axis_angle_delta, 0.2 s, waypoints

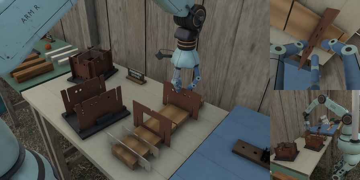R 571 -136 128, 0 0 -100, 100 -4 0, 31, tips 0 -24 146, 20 12 147, -21 12 147. Base. Camera -39 -446 543, 63 56 -54, 65 -76 -3

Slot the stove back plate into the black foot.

position: -0.2 0.1 -1.3; rotation: -0.23 -0.15 0.96 0.1; gripper: 2.3; thumb: 0.0 0.4 0.0; index: -0.5 -0.3 0.0; middle: 0.4 -0.2 0.0
